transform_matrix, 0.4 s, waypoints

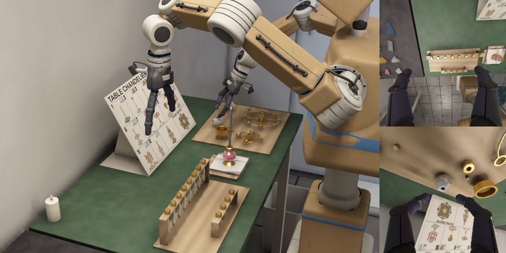R 516 -360 69, 39 23 -89, -50 86 0, 55, tips 0 -36 146, 0 35 147. L 461 276 334, 0 0 -100, 0 -100 0, 126, tips 0 75 146, 0 -74 147. Base. Camera -73 1383 934, 34 -82 -45, -93 -38 0
right matrix: -0.769 -0.504 0.393 0.516 -0.449 0.864 0.229 -0.360 -0.455 -0.001 -0.891 0.069; gripper: 0.055; thumb: 0.000 -0.036 0.146; index: 0.000 0.035 0.147
left matrix: 1.000 -0.001 -0.002 0.461 -0.001 -1.000 0.001 0.276 -0.002 -0.001 -1.000 0.334; gripper: 0.126; thumb: 0.000 0.075 0.146; index: 0.000 -0.074 0.147
base: 0.000 0.000 0.000

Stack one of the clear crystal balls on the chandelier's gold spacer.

right matrix: -0.769 -0.504 0.393 0.517 -0.449 0.864 0.228 -0.357 -0.455 -0.001 -0.891 0.024; gripper: 0.054; thumb: 0.000 -0.036 0.147
left matrix: 1.000 -0.001 -0.002 0.461 -0.001 -1.000 -0.001 0.276 -0.002 0.001 -1.000 0.334
